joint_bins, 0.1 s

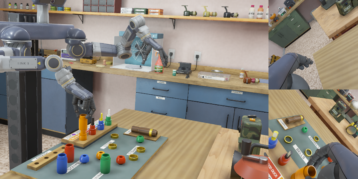R joints 69 87 -89 108 77 -56 17, 489 -230 141, 1 0 -100, 91 42 1, 21, tips 15 28 124, 24 63 125, 7 64 125, -10 43 56, -22 42 51. L joints 48 92 -55 87 63 -98 39, 559 275 316, -1 0 -100, -99 -17 1, 96, tips 15 12 123, 21 -106 124, 4 -106 125, -13 -107 122, -28 -104 102. Torso joints 532. Base. Camera 1200 -1142 511, -46 86 -22, 88 48 6

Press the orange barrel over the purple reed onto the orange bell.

128 127 127 128 127 129 128 13 128 128 128 128 128 128 128 128 128 128 128 128 128 128 128 128 128 128 128 128 128 128 255 128 128 128 128 128 128 128 128 128 128 128 128 128 128 128 128 128 128 128
